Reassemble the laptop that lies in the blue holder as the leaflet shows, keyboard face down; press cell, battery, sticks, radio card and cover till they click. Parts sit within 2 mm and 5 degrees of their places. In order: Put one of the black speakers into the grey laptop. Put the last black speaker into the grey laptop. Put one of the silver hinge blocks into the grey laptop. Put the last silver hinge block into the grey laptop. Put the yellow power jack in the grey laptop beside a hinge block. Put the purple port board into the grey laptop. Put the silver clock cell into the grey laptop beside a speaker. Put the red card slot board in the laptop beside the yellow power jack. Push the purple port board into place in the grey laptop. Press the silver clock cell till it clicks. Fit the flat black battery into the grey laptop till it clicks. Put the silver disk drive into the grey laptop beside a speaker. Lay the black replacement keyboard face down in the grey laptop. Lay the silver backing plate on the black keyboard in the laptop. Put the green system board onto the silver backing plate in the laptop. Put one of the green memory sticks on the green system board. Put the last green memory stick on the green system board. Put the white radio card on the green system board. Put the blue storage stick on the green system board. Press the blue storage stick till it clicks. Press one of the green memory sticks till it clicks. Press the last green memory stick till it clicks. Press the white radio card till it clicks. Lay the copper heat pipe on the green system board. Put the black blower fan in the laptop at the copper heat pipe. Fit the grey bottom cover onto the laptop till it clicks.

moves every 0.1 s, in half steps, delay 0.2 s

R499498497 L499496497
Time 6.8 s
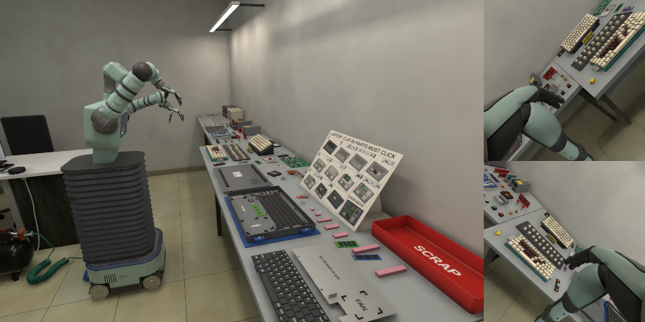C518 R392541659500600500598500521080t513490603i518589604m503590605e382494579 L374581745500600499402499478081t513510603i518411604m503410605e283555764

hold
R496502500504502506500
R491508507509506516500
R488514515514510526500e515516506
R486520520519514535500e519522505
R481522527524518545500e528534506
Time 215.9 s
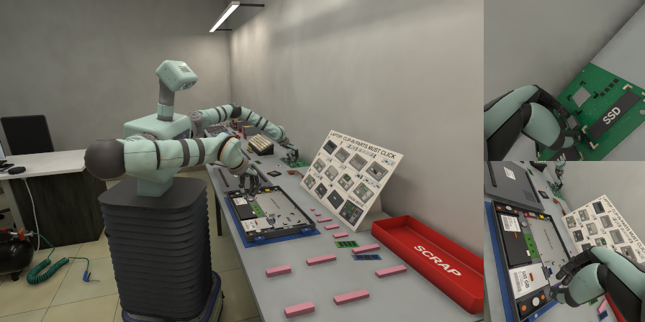C518 R502592442500600500571500570014t513526605i518552605m503553605e424541388 L574629634500600500403500474016t512480604i513441605m505463563e486550633

hold
Rt503501500i500504501
Rt523512497i501522501m500510503
Rt538526487i503544494m500536503 Lt501500500i499499500
Rt537540473i504555481m500560492
Rt517546464i503542479m501556483 Li499499501
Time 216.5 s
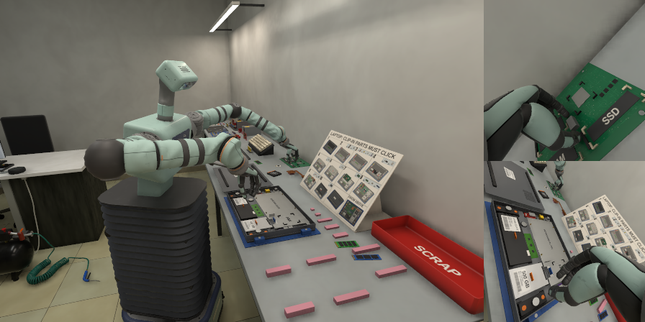C518 R502592442500600500571500570016t520528605i518559606m503555606e424541388 L574629633500600500403500474016t512480604i513441605m505463563e486550633

Rt497539468m501540477
Rt493522481i501508493m501518485
Rt495506495i501502499m500506494
Rt497497505i501494505m500480513 Lt501500501
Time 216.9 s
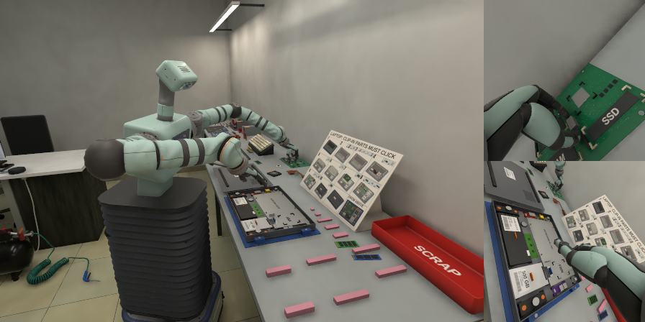C518 R502592442500600500571500570025t555582565i522616586m504624591e424541388 L574629633500600500403500474016t512480604i512441606m505463563e486550633

Rt493490512i502489509m500433514
Rt486486514i502481513m501411481 Li500499500
Rt480486511i501485510m501434451
Rt483492505
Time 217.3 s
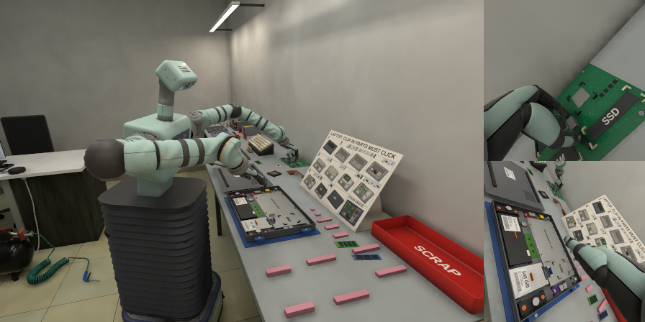C518 R502592442500600500571500570011t549581569i523611591m504599604e424541388 L574629633500600500403500474016t512480605i512441606m505463563e486550633

Rt491496502i500493503 Lt501501499
Rt497498499i500495502m500501494 Li500500499
Rt500497501m500500497 L498498499
Rt500497501 Lt500495500i500506500
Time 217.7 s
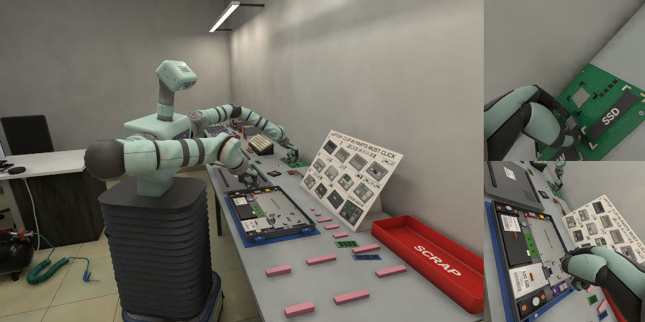C518 R502592442500600500571500570000t528569579i524594601m505533556e424541388 L574629633500600500403500474016t513480605i512441606m505463563e486550633

Rt500498501m500500499 Lt500496500i500504500
Lt500496500i500504500
Lt500496500i500505500
hold
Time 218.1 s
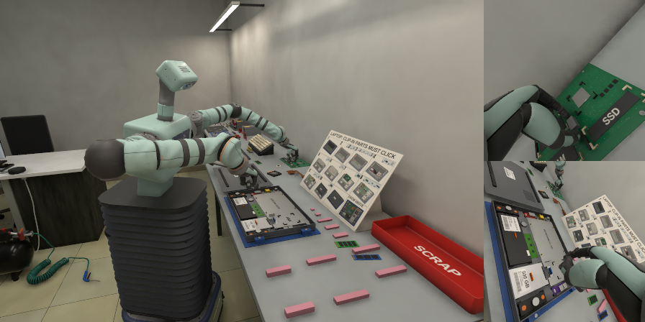C518 R502592442500600500571500570000t528566580i524592602m505534554e424541388 L574629633500600500403500474011t513478604i513444605m505463563e486550633

Lt500501500i501505500
Li501506500
Lt501495499i501505499
Lt501483495i502513495m500500498
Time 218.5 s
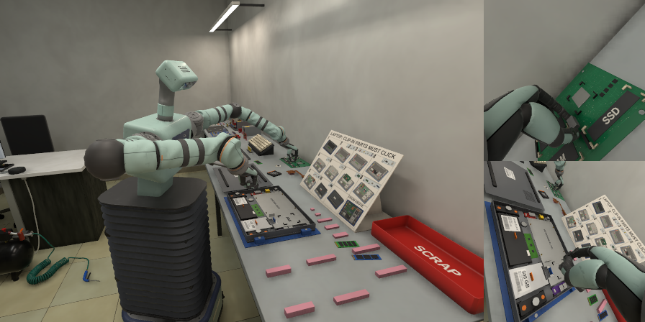C518 R502592442500600500571500570000t528566580i524592602m505534553e424541388 L574629633500600500403500474008t513476605i513447606m505463563e486550633

Lt503473490i504521490m500500497
Lt503472488i505523488
Li505524488m500500497
Lt503473489
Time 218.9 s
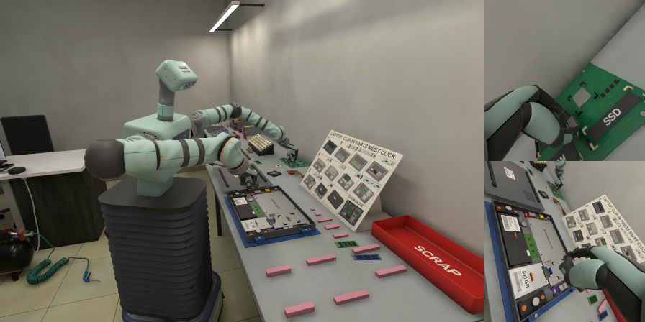C518 R502592442500600500571500570000t528566580i524592602m505534553e424541388 L574629633500600500403500474005t513474604i513450605m505463560e486550633

Lm500500497
L493488497
L483474494
L475454482m500500497
L470434461500504500500
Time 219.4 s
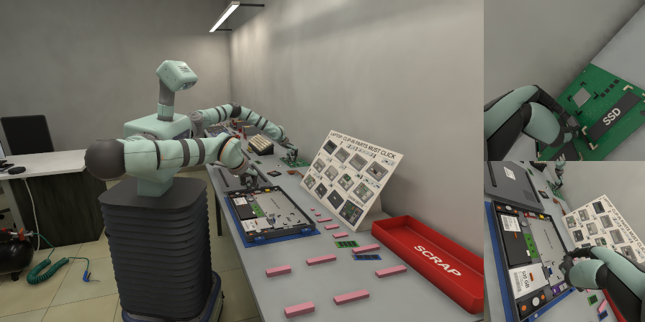C518 R502592443500600500571500570000t528566580i524592602m505534553e424541388 L573627633500600500403500474005t513474604i513450605m505463557e484548634

L466426438500506500500
L463426418500508500500m500499498
L458440401498510499500e487470501
L452464388497510501500
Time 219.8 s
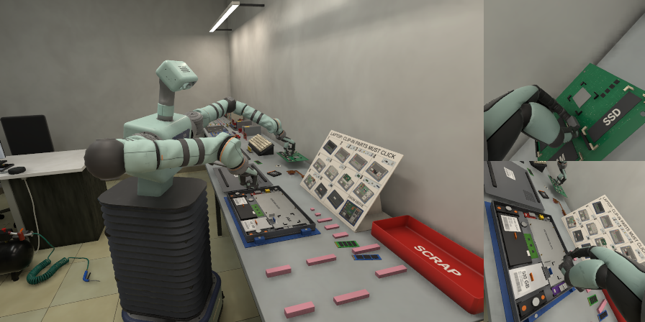C518 R502592443500600500571500570000t528566580i524592602m505534553e424541388 L567615623500600501403500477005t513474604i513450605m505463554e479542638

L450484383499510502500
L450494383500512500500
L448496382500512500500
L447496380499512502500e538490467
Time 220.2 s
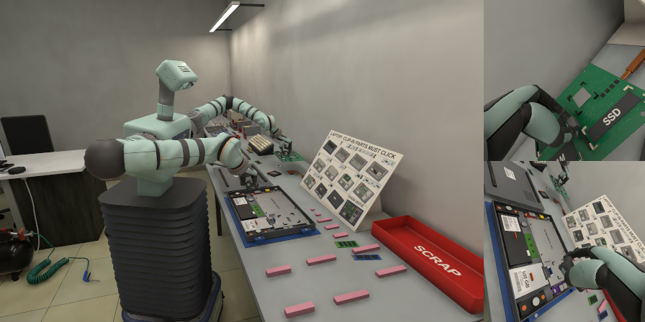C518 R502592442500600500571500570000t528566580i524592602m505534553e424541388 L557608598500600500401500485006t513474604i513450605m505462553e477538637

L449496380499510502500
L448496382499510502500
L448498382497512501500
L450496383498512499500
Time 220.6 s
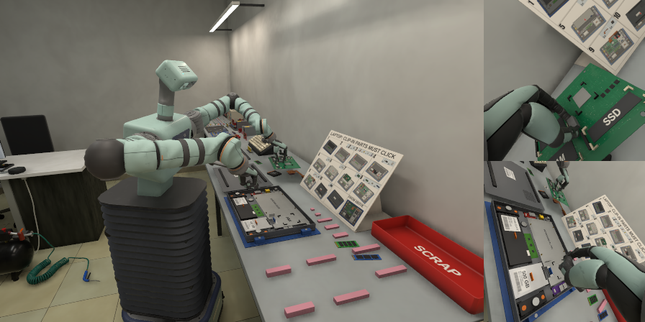C518 R502592442500600500571500570000t528566580i524592602m505534553e424541388 L546608572500600501400500493006t513474604i513450605m505462553e485536631

L449496385500512500500e557494421
L449496385500512500500e553490409
L449496385497510501500e547490402
L447496384497510501500
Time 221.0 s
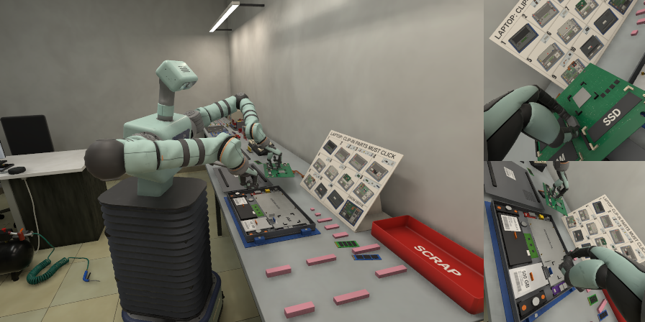C518 R502592442500600500571500570000t528566580i524592602m505534553e424541388 L535608546500600501400500502006t513474604i513450605m505462553e497535616

L449498385500512500500
L450498387500512500500
L451500392498510499500
L454502401498510499500
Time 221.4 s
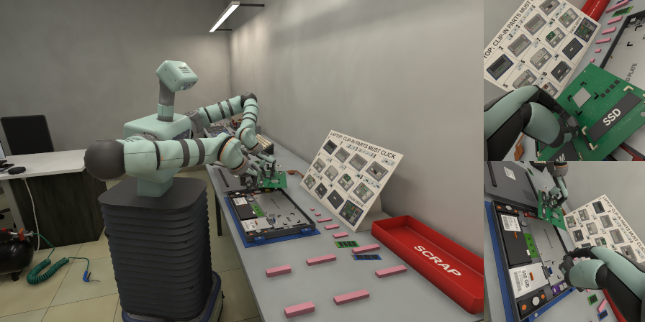C518 R502592442500600500571500570000t528566580i524592602m505534553e424541388 L524609519500600501401500510006t513474604i513450605m505462553e506533593

L463504422498508499500
L474504445497506501500
L486500469
L493498489
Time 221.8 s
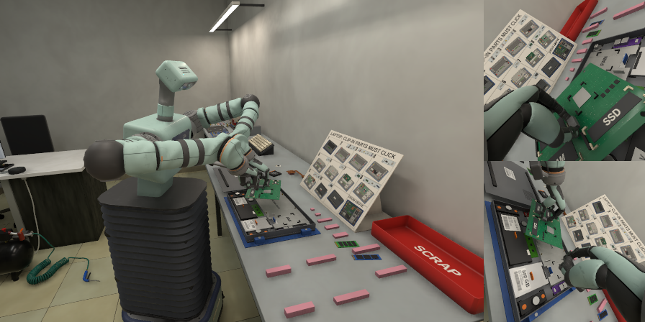C518 R502592442500600500571500570000t528566580i524592602m505534553e424541388 L515610498500600500401500517006t513474604i513450605m505462553e508535568

hold
hold
hold
hold
L499496504
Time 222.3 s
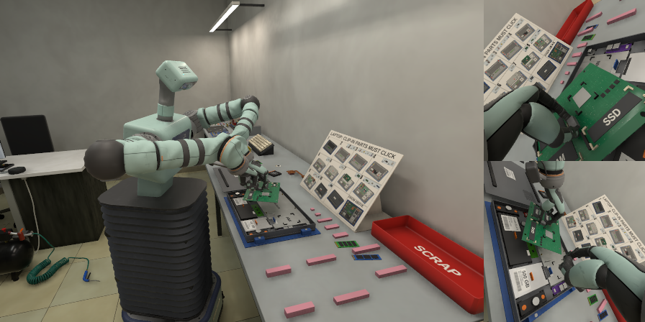C518 R502592442500600500571500570000t528566580i524592602m505534553e424541388 L515610496500600500402500517006t513474604i513450605m505462553e508535566

R498496506 L500496506
hold
hold
hold
B500499501
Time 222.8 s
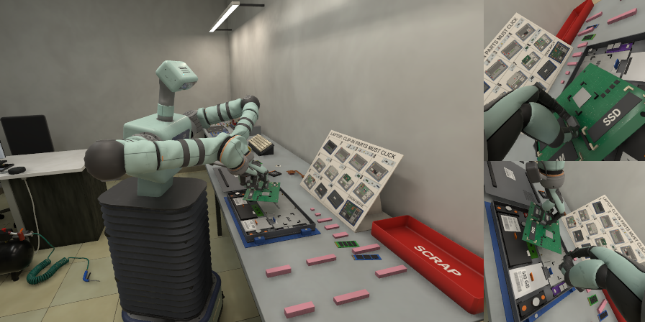C518 R502592443500600500571500570000t528566580i524592602m505534553e424541388 L515610496500600500402500517006t513474604i513450605m505462553e508535567

B501493508
B503481522
B506467538
B508456551
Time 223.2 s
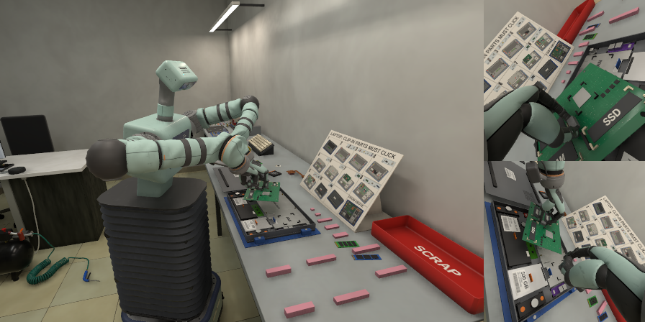C518 R503591443500600500570500571000t528566580i524592602m505534553e425541387 L515610497500600499401500516006t513474604i513450605m505462553e507535567

Lt505473489i505523489 B510448561
B511443566
B512442567
B512445565
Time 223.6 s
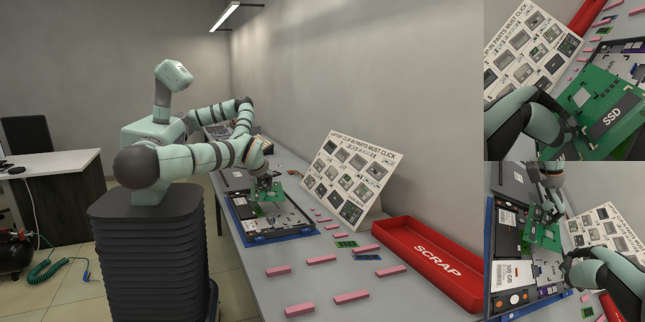C518 R519592439500600500555500584000t528566580i524592602m505534553e454542370 L520610494500600500400500496006t514474604i513450605m505462553e498535562

B510451558
B507460547
Lt501474489i505524488 B505472534
B503485518
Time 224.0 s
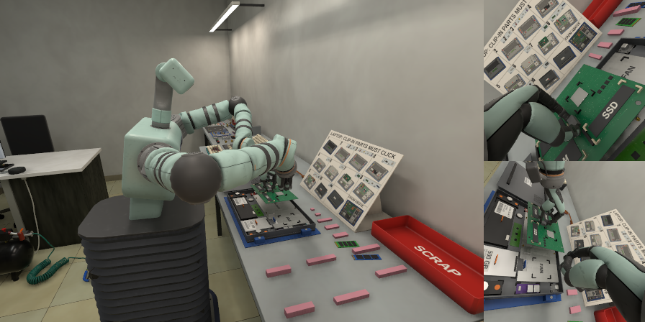C518 R532592438500600500541500591000t528566580i524592602m505534553e477542361 L524611493499600500402499480005t515474604i513450605m505462553e492535558

hold
hold
hold
hold
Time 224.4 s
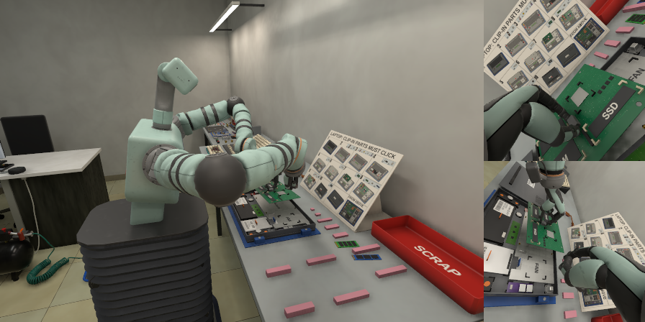C518 R536592439500600500536500593000t528566580i524592602m505534553e487541358 L525610494500600500403500475005t515474604i513450605m505462553e490535556

hold
hold
hold
hold
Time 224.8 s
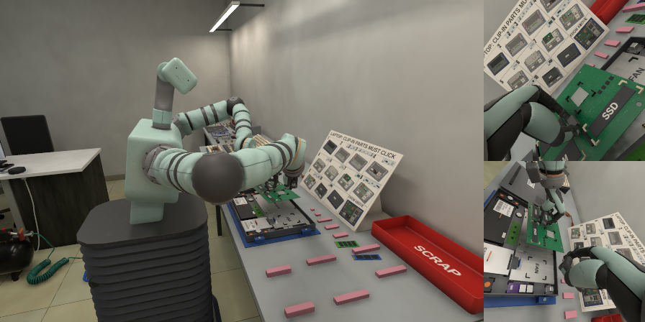C518 R536592439500600500536500593000t528566580i524592602m505534553e487541358 L525610493500600500403500475005t515474604i513450605m505462553e490535555

L498512506
L499526508501498498500t500474489
L499530508
L500524506499498497500
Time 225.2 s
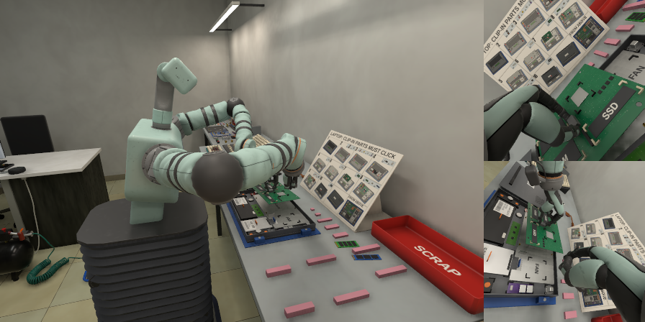C518 R536592439500600500536500593000t528566580i524592602m505534553e487541358 L525613494500600500403500475005t515474604i513450605m505462553e490536555

L499512504
L497502503501500498500
hold
hold
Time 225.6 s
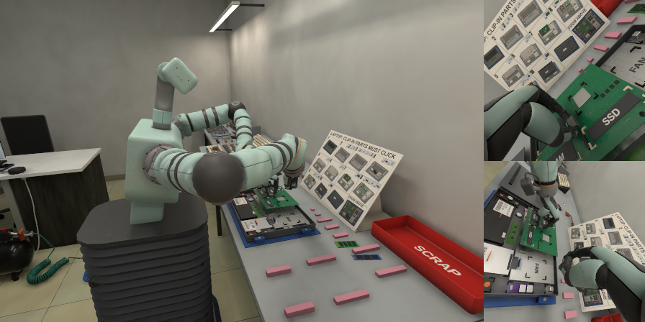C518 R536592439500600500536500593000t528566580i524592602m505534553e487541358 L526618495501600500403501474005t512474604i513449605m505462553e491540555

L494504500499498497500
L493512497500496496500
L494514498
L496512500
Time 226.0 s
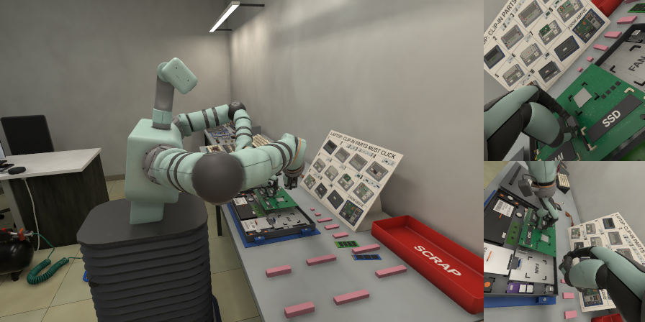C518 R536592439500600500536500593000t528566580i524592602m505534553e487541358 L525619495503600500404503473005t512473604i513449605m505462553e491541555

L497506501
hold
hold
hold
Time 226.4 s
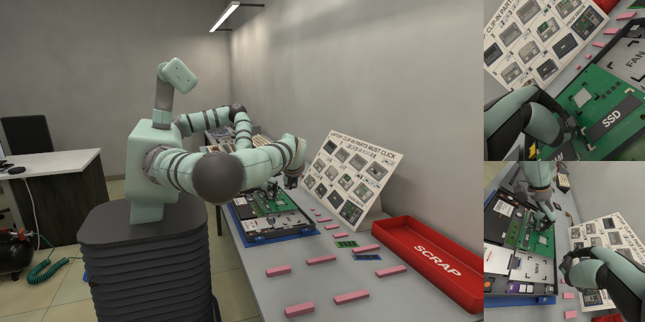C518 R536592439500600500536500593000t528566580i524592602m505534553e487541358 L525621494503600500404503472005t512473604i513449605m505462553e492543553

L499506502500498500500t505475489i505525488
L501514503499496502500
L499510502
hold
hold
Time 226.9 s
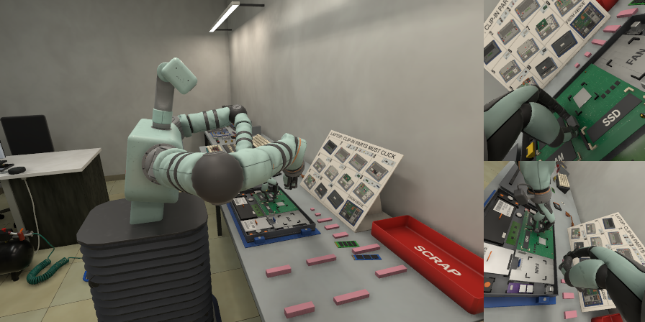C518 R536592439500600500536500593000t528566580i524592602m505534553e487541358 L525623495503600500404503471005t512474604i513450605m505462553e492544553

hold
Lt502487496i502513495
Lt500501500i500501500
Li500499500
Lt500502500i500499500
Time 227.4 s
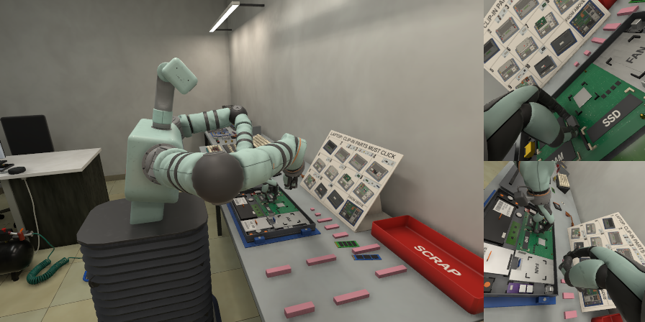C518 R536592439500600500536500593000t528566580i524592602m505534553e487541358 L525624495502600500404502471006t512474604i513449606m505462553e493545553

Lt500502500i500499500
Lt500502500i500498500
Lt501504500i500495499m500501503
Lt501503500i500496499
Li500498500m500501506
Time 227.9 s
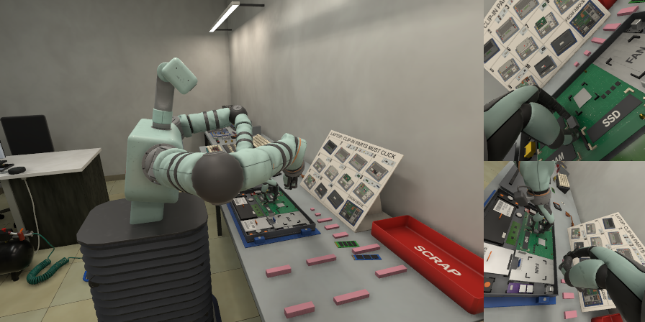C518 R536592439500600500536500593000t528566580i524592602m505534553e487541358 L525624495502600500404502471012t512478604i513445606m505462554e493545553

Lm500501506
L497492501m500500505
L497480501m500500502
L497472501m500500502
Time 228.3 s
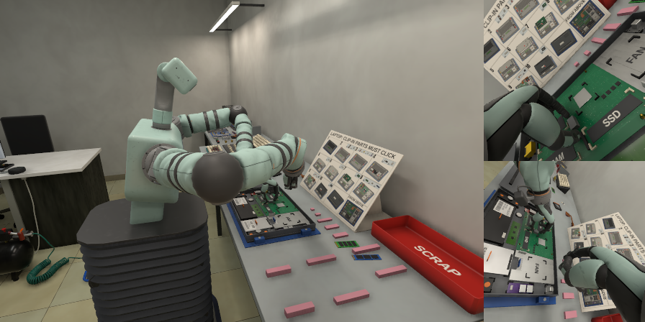C518 R536592439500600500536500593000t528566580i524592602m505534553e487541358 L525624495502600500404502471014t513479604i513442606m505464561e493544553

L499468502m500500501
L499474502
L497486501
hold
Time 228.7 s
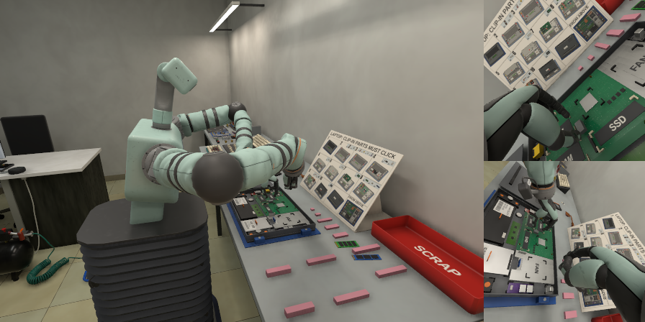C518 R536592439500600500536500593000t528566580i524592602m505534553e487541358 L525618495503600500404502471014t513479604i513442606m506464562e492540554

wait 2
Lt500503501i500495501
Lt500512502i499485501
Lt500523501i500476500
Lt500526498i500475497
